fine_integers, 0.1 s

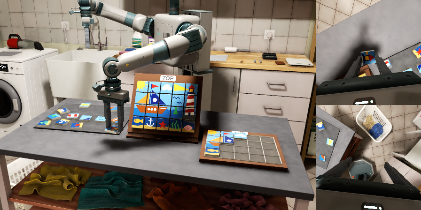R 509 -279 301, 0 0 -100, -35 -94 0, 128. L 674 494 73, 0 -1 -100, 49 -87 1, 51. Base. Camera 1128 1608 610, -48 -81 -35, -86 51 0
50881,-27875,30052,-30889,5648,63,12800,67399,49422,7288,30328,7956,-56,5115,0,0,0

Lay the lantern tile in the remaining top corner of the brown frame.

50860,-27875,30064,-30883,5648,63,12800,63765,55967,7456,30807,5821,-79,4509,2,-9,-2
